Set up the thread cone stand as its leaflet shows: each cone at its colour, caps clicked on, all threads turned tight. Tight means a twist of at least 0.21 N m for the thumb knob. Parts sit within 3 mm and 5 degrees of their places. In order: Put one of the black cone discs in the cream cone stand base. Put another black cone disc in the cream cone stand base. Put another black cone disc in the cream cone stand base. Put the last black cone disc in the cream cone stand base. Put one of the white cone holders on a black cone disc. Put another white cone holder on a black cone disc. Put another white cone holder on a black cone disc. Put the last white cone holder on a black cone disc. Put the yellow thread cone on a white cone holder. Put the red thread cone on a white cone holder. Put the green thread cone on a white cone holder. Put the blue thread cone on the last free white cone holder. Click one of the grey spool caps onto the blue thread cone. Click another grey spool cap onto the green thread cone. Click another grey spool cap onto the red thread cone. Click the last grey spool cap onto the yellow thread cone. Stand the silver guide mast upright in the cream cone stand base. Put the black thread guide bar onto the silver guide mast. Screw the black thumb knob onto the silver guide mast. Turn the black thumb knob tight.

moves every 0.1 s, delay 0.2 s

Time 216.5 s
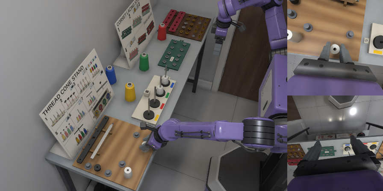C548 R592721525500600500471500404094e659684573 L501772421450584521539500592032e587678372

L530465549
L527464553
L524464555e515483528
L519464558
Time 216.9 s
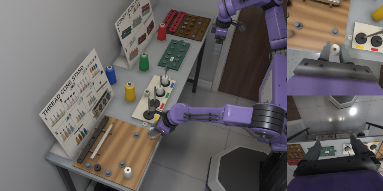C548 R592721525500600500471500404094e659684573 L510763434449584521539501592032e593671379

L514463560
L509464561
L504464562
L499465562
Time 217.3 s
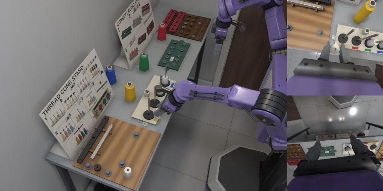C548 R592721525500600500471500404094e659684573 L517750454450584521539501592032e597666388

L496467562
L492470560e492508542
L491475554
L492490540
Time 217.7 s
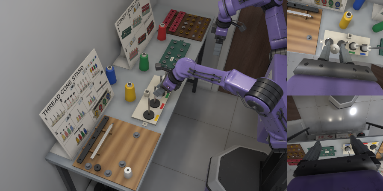C548 R592721525500600500471500404094e659684573 L517740472450584520539501592032e595666399

L495504525
L497510511
hold
hold
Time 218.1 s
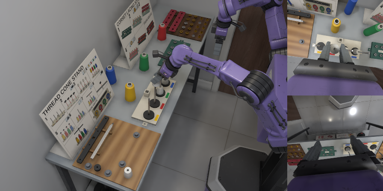C548 R592721525500600500471500404094e659684573 L515735487450584521539501592032e592670411

hold
L500500500
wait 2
L500504500
L500508500
L500512499
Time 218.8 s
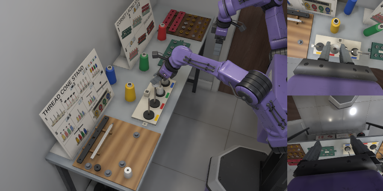C548 R592721525500600500471500404094e659684573 L514737488450584521539501592032e592670412

L499514500
L499518500
L500523500
L500533500
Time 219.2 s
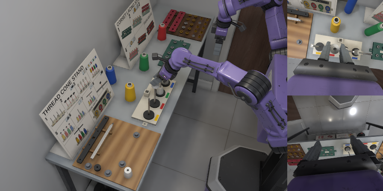C548 R592721525500600500471500404094e659684573 L514740488450584521539501592032e591671412

L500541500
L500547500e494509515
L500550500
L500545500
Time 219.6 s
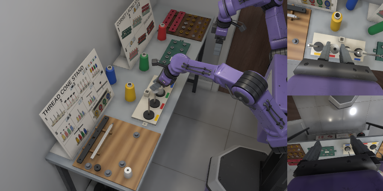C548 R592721525500600500471500404094e659684573 L514749488450584521539501592032e589673414

L500540500
L500530500
L500522500
L500513500
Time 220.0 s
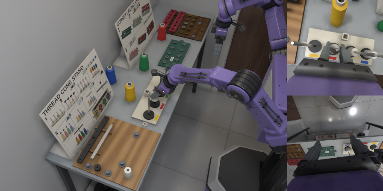C548 R592721525500600500471500404094e659684573 L514763488450584521539501592032e587676419

hold
hold
hold
hold
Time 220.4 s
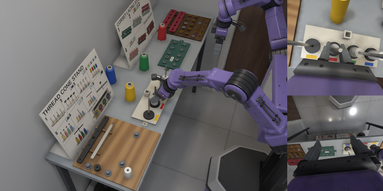C548 R592721525500600500471500404094e659684573 L514770488450584521539500592032e586678421

L500500500500500500514
hold
hold
hold
hold
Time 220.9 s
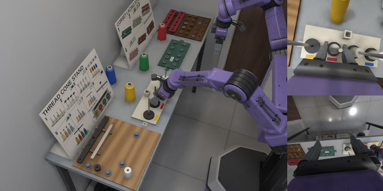C548 R592721525500600500471500404094e659684573 L514771488450584521539501592046e586678422

hold
L507494496
L514487490
L520478477
L520474463
L508477449500499500500e518476459
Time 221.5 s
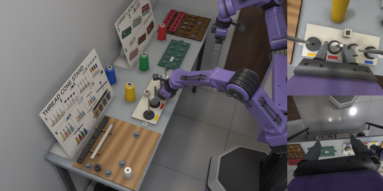C548 R592721525500600500471500404094e659684573 L516768486450584521539501592046e587677420

L494483439e510484453
L481490434e501493449
L474494432500500499503e495500446
L471496432e492505445
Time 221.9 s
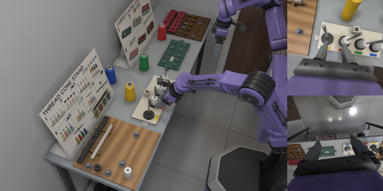C548 R592721525500600500471500404094e659684573 L519762473449583521539501592046e593669409

L470496432
L470496432
L469496432
L469497432500499500500
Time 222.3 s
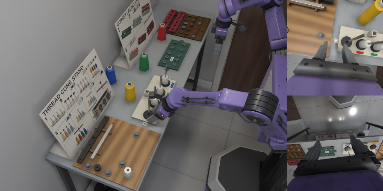C548 R592721525500600500471500404094e659684573 L509759448450584521539500592049e591669391

L469497432
L470497432e500522457
L470496432e501523461
L470496433e500524465
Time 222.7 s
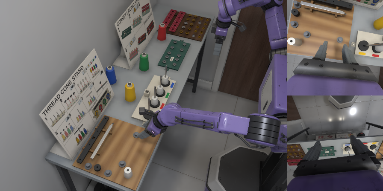C548 R592721525500600500471500404094e659684573 L499758426450584521539500592049e590676373

L470497433e499526468
L471498436e498526473
L474501442e496524479
L481508458
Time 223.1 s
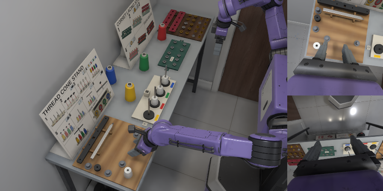C548 R592721525500600500471500404094e659684573 L489757404450584521539500592049e590684361

L488515474
L495514488
hold
hold
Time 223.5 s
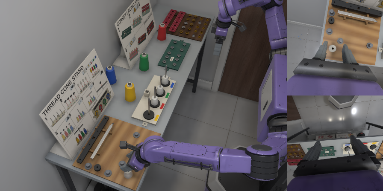C548 R592721525500600500471500404094e659684573 L483760391450584521539500592049e588691355

L500501500
hold
hold
hold
hold
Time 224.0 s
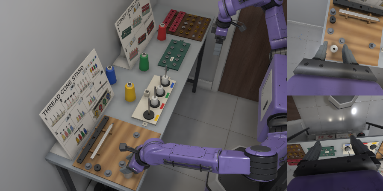C548 R592721525500600500471500404094e659684573 L483761390450584521538500592049e588692355

L500507501
L500516502
L500525502
L500529501
L500527501
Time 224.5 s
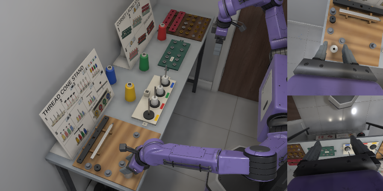C548 R592721525500600500471500404094e659684573 L483763390450584521538500592049e587692355

L500522500
L500514500
hold
hold
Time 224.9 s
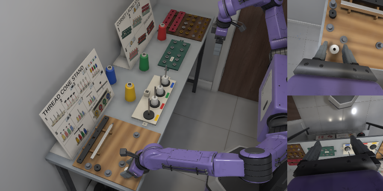C548 R592721525500600500471500404094e659684573 L483772391450584521539500592049e585695355

hold
L500499500500500500478
hold
hold
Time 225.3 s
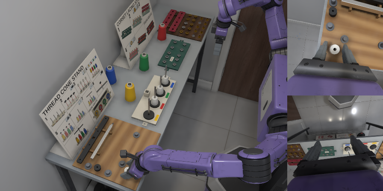C548 R592721525500600500471500404094e659684573 L483774391450584521538500592049e585696355

L500500500
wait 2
L503496508500500500505
L505491517
L509483530
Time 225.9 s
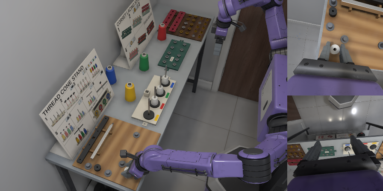C548 R592721525500600500471500404094e659684573 L483774391450584521538500592032e585696355

L512478540e503475520
L515473549
L517471555
L518469558
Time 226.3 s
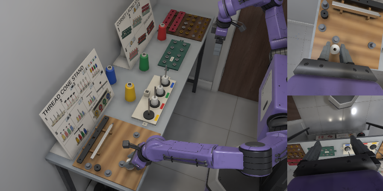C548 R592721525500600500471500404094e659684573 L486768400449584521538500592032e585692358

L518469559
L518468559
L518468559e506476534
L518468559e506478535
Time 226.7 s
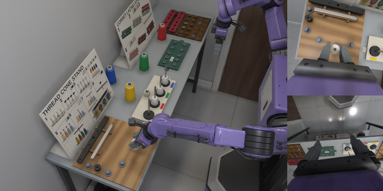C548 R592721525500600500471500404094e659684573 L490760417449584521538500592032e586682368

L518469559e506480535
L518469559e506483535
L518468559e506486535
L518468559e506488535
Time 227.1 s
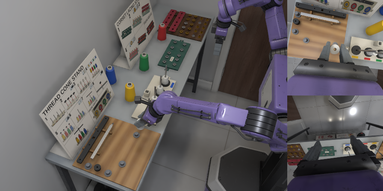C548 R592721525500600500471500404094e659684573 L497748438449584521538500592032e588675379

L517469558e506490535
L517472555e505492534
L515477550e505495532
L511491537
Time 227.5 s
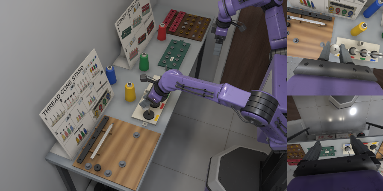C548 R592721525500600500471500404094e659684573 L502739455450584521538500592032e590670390

L507504523
L503510510
hold
hold
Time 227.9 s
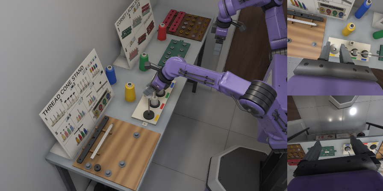C548 R592721525500600500471500404094e659684573 L506735468450584521538500592032e591669399

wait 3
L500500500
hold
hold
L500504500
L500509499
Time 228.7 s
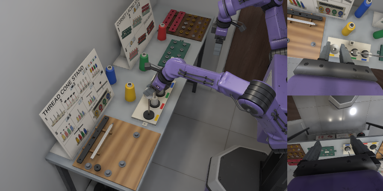C548 R592721525500600500471500404094e659684573 L506737469450584521538500592032e591669400

L501513499
L501515499
L500517500
L500521500
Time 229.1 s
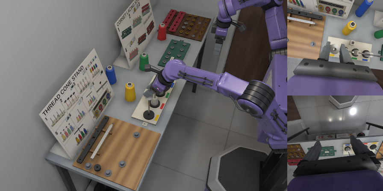C548 R592721525500600500471500404094e659684573 L506739469450584521539500592032e590670400

L500531500
L500540499
L500548500e491508514
L500550500e491509517
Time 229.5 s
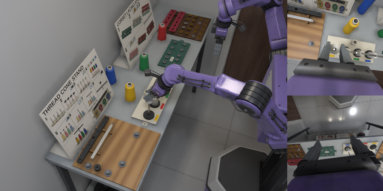C548 R592721525500600500471500404094e659684573 L506745469450584521538500592032e589671401

L501547500
L501541500
L500532500
L500523500
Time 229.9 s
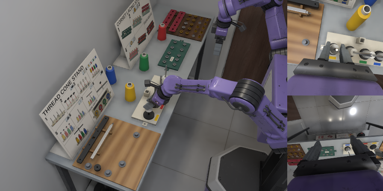C548 R592721525500600500471500404094e659684573 L506763469450584521538500592032e586674406

L500513500
hold
hold
hold
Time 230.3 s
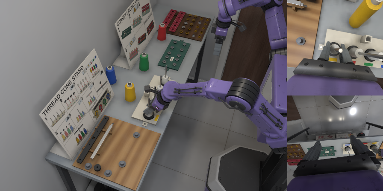C548 R592721525500600500471500404094e659684573 L506770469450584521538500592032e584676409

hold
L500500499500500500514
hold
hold
hold
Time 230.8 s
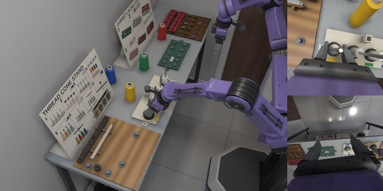C548 R592721525500600500471500404094e659684573 L506770469450584521539500592046e584677410

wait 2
L500490500
L500478500
L500461500
L501449500
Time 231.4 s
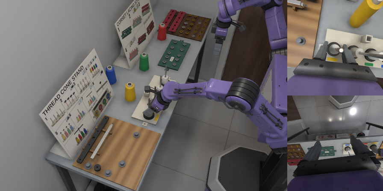C548 R592721525500600500471500404094e659684573 L506769469450584521538500592046e584677409

L500438500e514485481
L500433500e515486483
L500433501e515487486
L500437500e513490489
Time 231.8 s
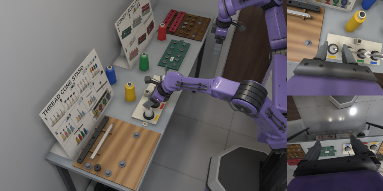C548 R592721525500600500471500404094e659684573 L506755469449584521538500592046e587673403

L501448500
L500461500
L500477500
L500488500
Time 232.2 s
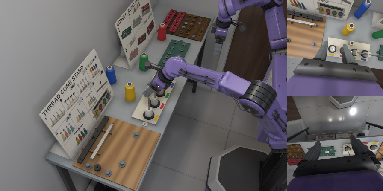C548 R592721525500600500471500404094e659684573 L506733469450584521539500592046e591669399

hold
hold
L500500500
hold
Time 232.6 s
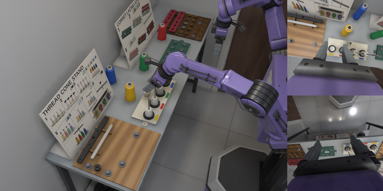C548 R592721525500600500471500404094e659684573 L506729469450584521539500592046e592668399

B504500499
B514500495
B529500490
B543499485
B554499481
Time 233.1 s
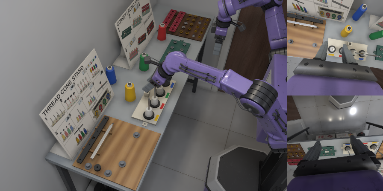C548 R591721526499600500470500405094e658684573 L505728470449584521539500592046e590668400

B559499480
B560499481
B555499481
B547499484
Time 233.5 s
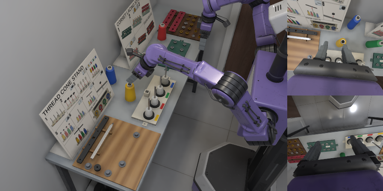C548 R574721537500600500466500406094e644684580 L485729485451584524543500590046e568668410

B535499488
B520500494
hold
hold
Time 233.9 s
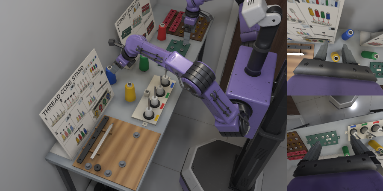C548 R559721548500600500461500408094e631684588 L468730501452584526548500588046e547668422

hold
hold
hold
hold
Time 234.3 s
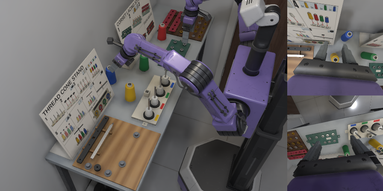C548 R559721548500600500461500408094e630684588 L467728501452584526548500588046e545668422

hold
hold
hold
hold
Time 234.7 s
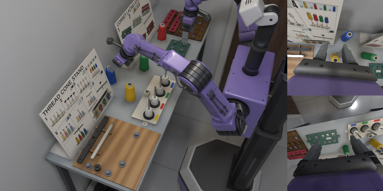C548 R558721548500600500461500408094e630684588 L467729501452584526548500588046e545668423

L504504499499499497503
L508508499497499494507
L514514498494498490500
L519519498492497486505
